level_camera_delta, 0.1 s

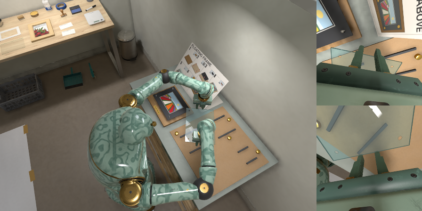R 224 1098 436, 0 100 -3, 99 0 -11, 29. L 253 1096 694, 0 100 4, 99 1 -11, 28. Base. Camera 1201, -2 84 55, 100 2 0

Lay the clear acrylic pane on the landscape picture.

R503496508502493500499 L491498491497494501499 B500500500
